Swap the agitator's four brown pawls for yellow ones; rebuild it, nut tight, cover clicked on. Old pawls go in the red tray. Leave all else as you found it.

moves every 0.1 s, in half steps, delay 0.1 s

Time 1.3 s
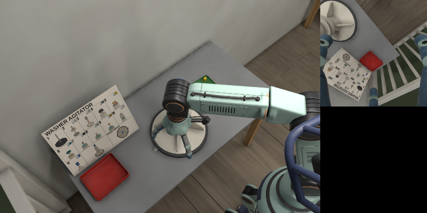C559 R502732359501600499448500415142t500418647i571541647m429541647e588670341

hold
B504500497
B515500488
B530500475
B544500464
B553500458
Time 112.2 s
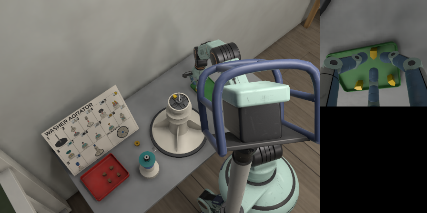C559 R537855498496600491514509599026t500479647i518511647m482511646e553731444

R500522498
R498516500502500500500i499499500
R498512500t500504499i495497498m504497499
Rt500505500i496497500m503498500
R500502500i496498500m503498500
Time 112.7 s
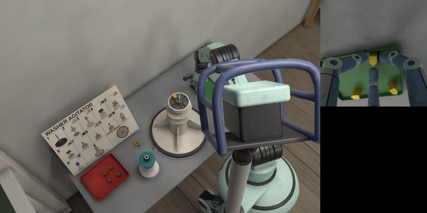C559 R537860498495600492513508599020t500482646i515509646m484509646e552733444

Rt500504501i497498501m503498501
Rt500499500i499500500m501499500
Rt500504498i495497497m504498498
Rt500508496i490494494m509495495
Rt500511495i488492492m512493493
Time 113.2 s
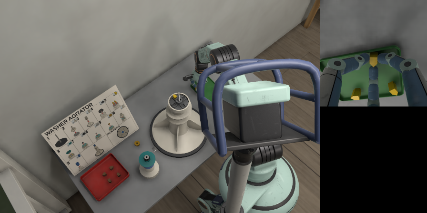C559 R537860498495600492513508599014t500485646i512508646m487508646e552733444

Rt500506497i493495496m507496496
Rm506497497
hold
hold
R500476498
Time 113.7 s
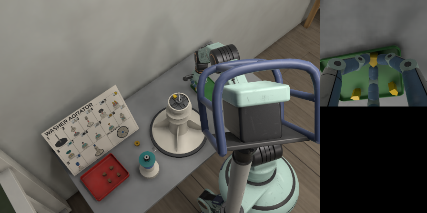C559 R537860498495600492513508599013t500485646i512508646m487507645e552733444

R497450493500502500500
R491424477500512500500
R482408461498524500500
R479396448498532500500t500507497i493494496
R476394442498536500500t500508496i491493495m508496496
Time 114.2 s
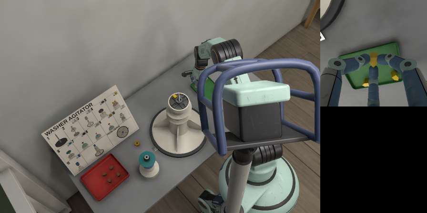C559 R534842492495600493525508596013t500485646i512508646m487507645e552713436

R472392439498536500500t500509496i490492494m509495495
R472390439498536500500
R474392441498536498500
R474390439498538498500
R472390439498538500500
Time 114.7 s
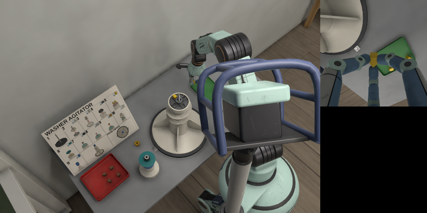C559 R527812476494600496557507582013t500485646i512507645m488507645e553688415

R474390439498538500500
R474390439498536500500
R474394441498536500500
R472394439498538498500
R474398433498538498500
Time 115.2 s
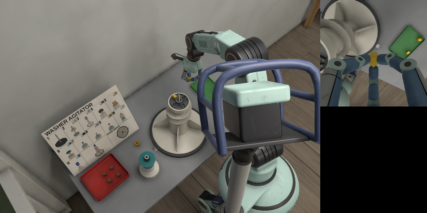C559 R519782459493600499582507557013t500485646i512507645m488507645e559673391

R475416417498538500500
R477440399498540500500
R480470393498538500500
R486498403498532500500
R491524428498522500500t500509495i490491493
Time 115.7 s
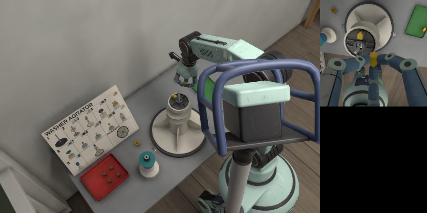C559 R513766434494600501597506525013t500485646i512507645m488507645e568666371

R495540456498512500500
R496546479498506500500t500508496i492492495m506496497
R498542491t500506497i494494496m504497498
R500524498
R500508498
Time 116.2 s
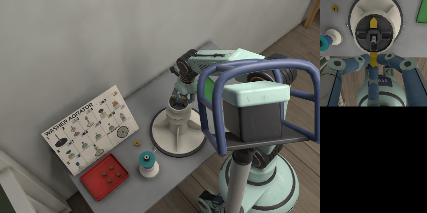C559 R512776425495600501599505516013t500485645i513507645m487507645e567666372

hold
hold
hold
R500504502500500498500
R498510502503500495500
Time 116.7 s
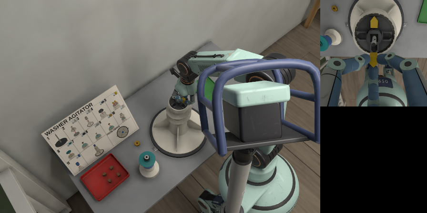C559 R512777425495600501599505516013t500485645i513507645m487507645e567666372

R496512499504500493500
R496510499501500494500
R498510500501500494500
R498512500503500495500
R498512500503500495500
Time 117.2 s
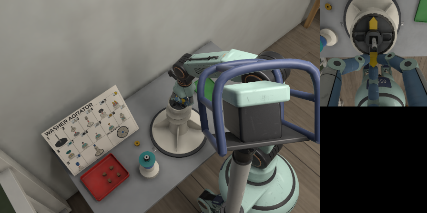C559 R512780425501600504599498516013t500485645i513507645m487507645e564667374

R498512500502500492500
R498512500502500492500
R498510500503500495500
R498510500
R500510500
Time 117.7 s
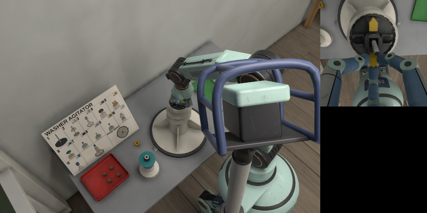C559 R511783425507600506598493516013t500485645i513507645m487507645e561668376

R500510500
R500508500
R500506500
R500504500
R498504500
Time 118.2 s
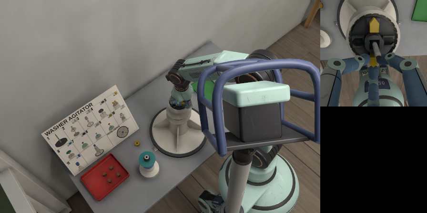C559 R511785425507600506598493516013t500485645i513507645m487507645e560669377

hold
R496502501
hold
R498502500
hold
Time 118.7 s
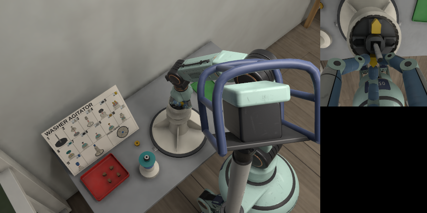C559 R511786425507600506598493516013t500485645i512507645m487507645e559669377

R502504500500500502500
R502506500499500506500
R504506501497500512500t500507497i494493496m503498498
R506506499499500516500
R506506499499500516500
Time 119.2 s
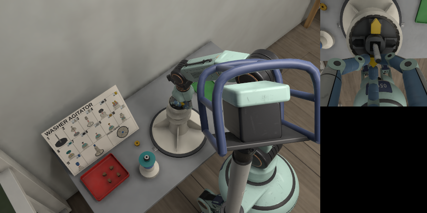C559 R511787425499600505599501516013t500485646i512507645m487507645e561668376

R506504499499500514500
R504502501500500510500
hold
hold
Rt500506497i495494497m503498499
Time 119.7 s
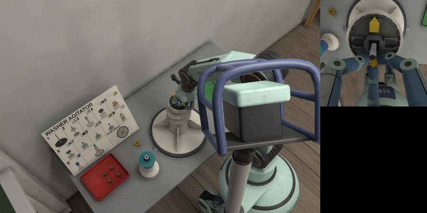C559 R512788425491600505598508516013t500485646i513507645m487507645e563667375

Rt500503499i498497499m501499500
Rt500499500i501500500m499500500
Rt500497500i502501500m498501500
Ri502501500m497502500
Rm498501500
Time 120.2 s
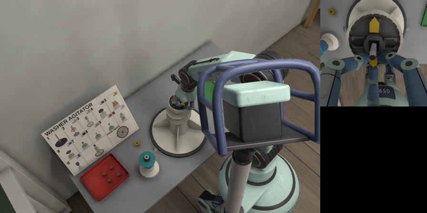C559 R512788425491600505598508516018t500482646i514508646m485508645e563667375

Rm499500500
R500482500t500498500i502501500m499501500
R500460500t500498501i503501501m498501501
R502432500t500498501i503502501m498502501
R502410502
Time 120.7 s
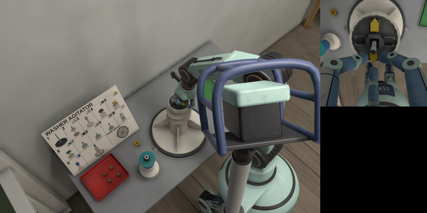C559 R512779426491599505598508516023t500480646i517510646m483509646e568666371

R512422529500502498500t500499500
R523456564501502496500
R530504586499504496500
R535546592499506496500
R543570585501506494500
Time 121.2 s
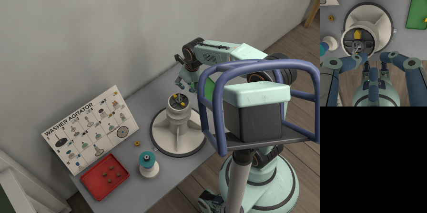C559 R518772442493600504599506513025t500479646i518510647m482510646e566667376

R548582578503504495500
R550586570503504497500
R553588565503504497500
R556588563505506495500
R556590563505506495500
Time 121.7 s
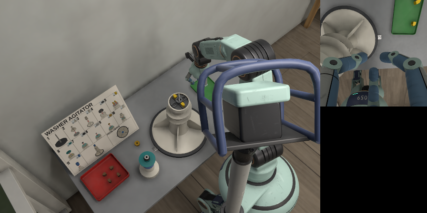C559 R533796462498600506600502509025t500479646i518511647m482510646e559675396

R554588561503504497500
R556590563503504497500
R556588563503506495500
R556590563
R554588563505504497500
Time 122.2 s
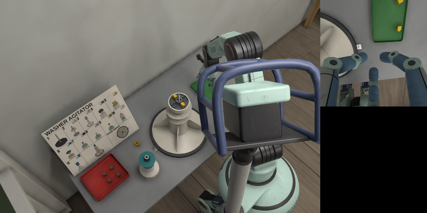C559 R550822481501600507600498504025t500479646i518511647m482510646e559690419

R554588563505506497500
R552586561503504497500
R551582556503504495500
R540574543
R524564530502502498500
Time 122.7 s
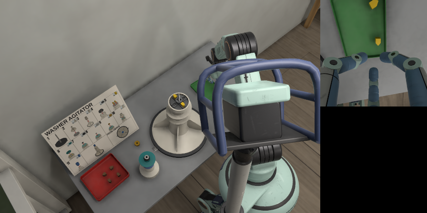C559 R563842494505600508600495500025t500479646i518511647m482510646e563709436

R513554515502502498500
R507548508
R502530502
hold
hold
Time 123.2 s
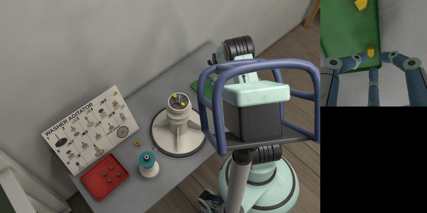C559 R565852496505599509600495499025t500479646i518511647m482510646e563717441

R497514497
R495528497500498502500
R496530499
R500524500
R500520500
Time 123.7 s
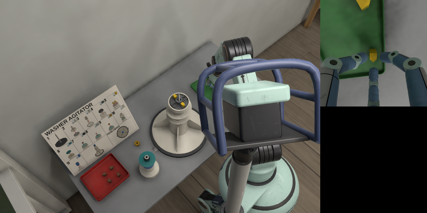C559 R564858496505600508600495500025t500479646i518511647m482510646e563722443

R500518500i499499500
R500512502t500504499i495497498m504497499
Rt500504500i496498500m503498500
R500502500t500504500i496498500
Rt500503501i497498501m503499501
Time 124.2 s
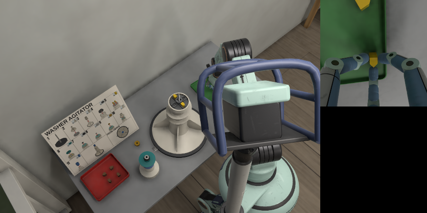C559 R564861496505600509600495500018t500483646i514508647m485508646e563724444

R500500500498500500500t500501499i498499499m502499499
Rt500505497i493496496m507496496
Rt500508496i489494493m510494494
Ri490494494
Rt500508497i491493495m507496497
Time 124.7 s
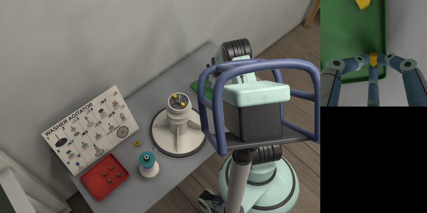C559 R564861496505600508600495500010t500485645i511508645m490505644e563724444

hold
Rt500508496i492491495
hold
R500498500t500509496
R500480498i492490494
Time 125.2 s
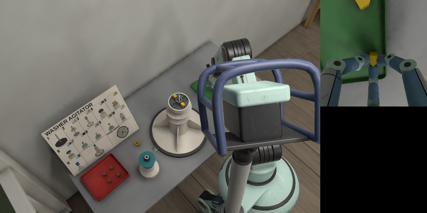C559 R564860496505600508600495500010t500485645i511508645m490505644e563724444

R497456495500498500500
R483434482500484500500
R469424465500468500500
R459414452500458498500
R453412445498452498500t500509495i493489494
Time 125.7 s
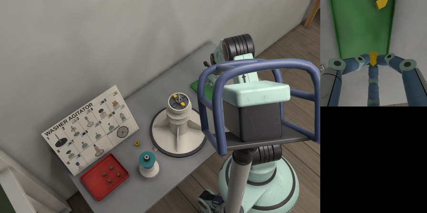C559 R558842490503599510598495521010t500485646i511508645m490505644e560707434

R451412442496448499500
R450410440496446499500
R450410440498448500500
R449412442498450500500
R449410442497448497500t500510495i492489494m504498498
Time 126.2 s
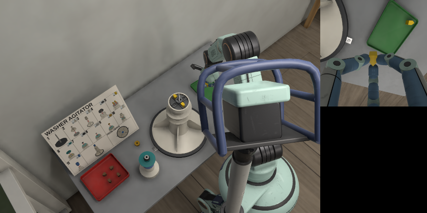C559 R544818474499600510576494564010t500485645i511507645m491505644e557687414

R451410442497448497500
R449410444496448499500
R449410442496446499500
R449410442496446499500
R449410442496448499500
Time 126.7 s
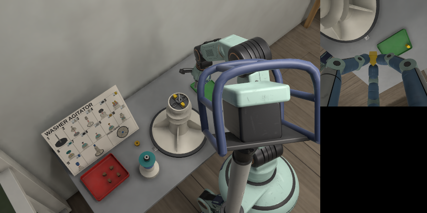C559 R530793458497600507536494593010t500485645i512507645m491505644e559673392

R449414442496448499500
R450418440496448499500t500511495i492488494m503498499
R449438436496452499500
R451462434496458499500
R466496452498470500500
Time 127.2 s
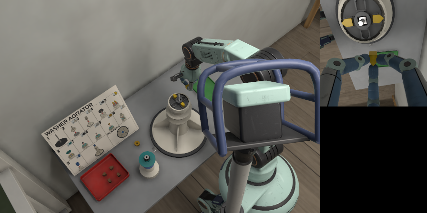C559 R515774439495600503488496599010t500485646i512506645m490505645e564668377

R479518473498484502500
R490516490498494502500t501509495i493490494m500499499
Rt501507497i495492496m498500501
Rt501508496
Rt501508496
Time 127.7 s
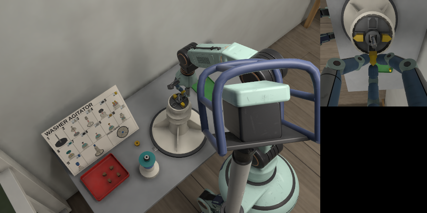C559 R513777437495600502483497599012t500485646i512507645m489505645e563668377

Ri494493496m506498496
R502506500502500502500t500504498i497496498m502500498
R502510500503500505500i497495498m501500499
R502510498505500505500t500506498i496494497
R502510498505502505500t500507497i494493496m503498499
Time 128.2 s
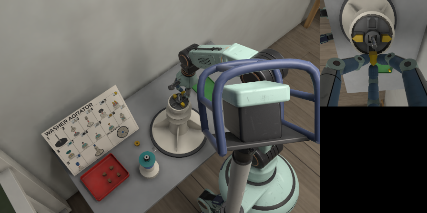C559 R513779437492600505484494598012t500485646i512507646m490506644e564668376

R502510500505502505500
R502512500505502505500
R502512500505500505500
R502512498505500505500
R502510500505502505500
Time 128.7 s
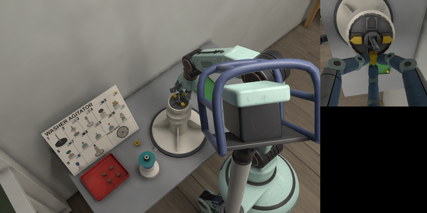C559 R514782437487599510485488598011t500485646i512507646m490505644e565667375

R502510500505502505500
R500510500
R500510498
R500510500
R500508500m501498499
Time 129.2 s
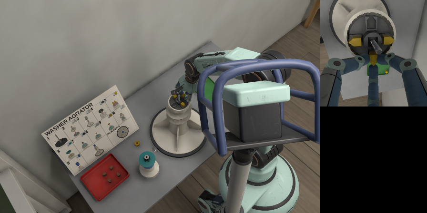C559 R514785437485598512486486598011t500485646i512507646m490505644e565667376

R500506500
R500504498
R500504498
R498502498
R498502498
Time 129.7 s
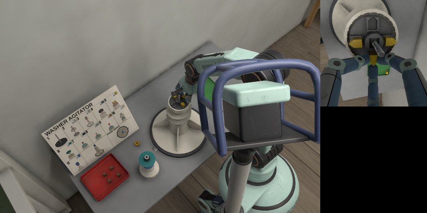C559 R514786437485598512486486598011t500485646i512507645m490505644e564668376

R500502498
hold
R500502500
R500504500496500499500
R500506502492500500500
R499506506488500499500
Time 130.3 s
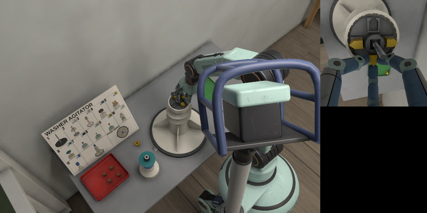C559 R514787436485599509486489598011t500485646i512507645m490505644e563668377

R499506506484500499500
R501506506484500500500t501508496i495492496m501499499
R501506506485500501500
hold
hold
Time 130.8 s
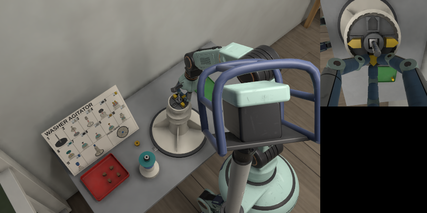C559 R514788438485599497486501599011t500485645i512507645m489505644e560670383

hold
Rt500504498i497496498
Rt500501500i499500500m500500501
Rt500498500i502501500m498501500
Rt500497500i503501500m497502500
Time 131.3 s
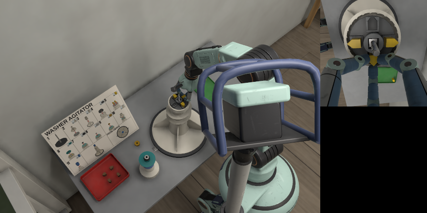C559 R514788438485599497486501599013t500484646i513509646m489505645e560670383

hold
Rt500498500
Ri502501500m497502501
Rt500498501i502501501m497503502
R500488500i503501501m496503502
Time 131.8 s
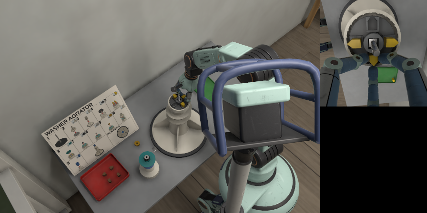C559 R514788438485599497486501599020t500481646i516510646m485508645e560670383

R500464502t500498501
R505450524500498498500
R512452558502494498500
R520482586503490497500
R531528595505488497500
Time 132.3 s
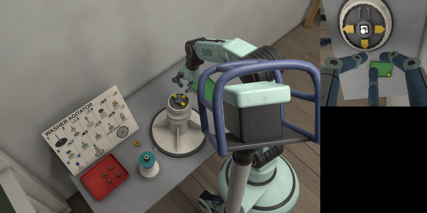C559 R517779451487599497481500598025t500479647i518510647m482510646e561670385

R537564592505486497500
R540580587507486497500
R541584583507488497500
R542586581507488495500
R542586581507488495500
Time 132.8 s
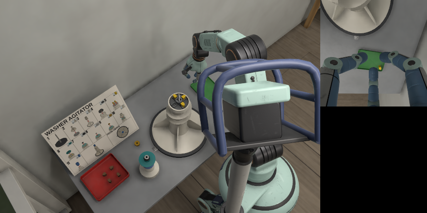C559 R528799473489599500470497595025t500479647i518510647m482510647e557682407

R541588583507488497500
R541586583507488497500
R541588583507488495500
R541588583507488495500
R542586581507488495500
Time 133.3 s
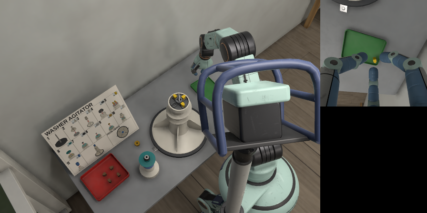C559 R540823495492600503459494591025t500479647i518510647m482510647e557702429

R542584581507488495500
R540584580507488497500
R533578566507490497500
R522568548507492497500
R514558530
